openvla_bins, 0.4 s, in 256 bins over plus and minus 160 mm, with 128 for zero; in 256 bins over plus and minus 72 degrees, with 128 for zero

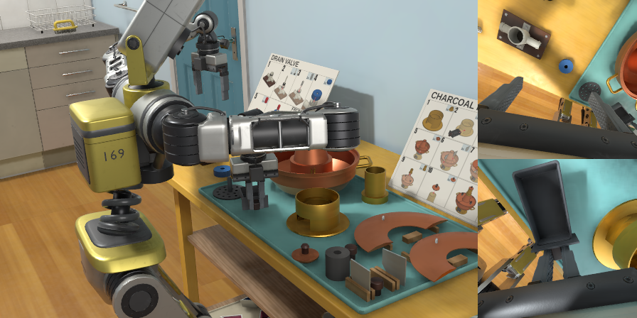R 43 110 1541, 7 93 35, 99 -11 12, 15. L -81 -197 1850, 6 93 35, 68 22 -70, 110. Base. Camera 712, -6 -93 -35

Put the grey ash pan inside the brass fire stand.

121 135 111 130 155 139 0 128 128 128 128 128 128 255 128 128 128
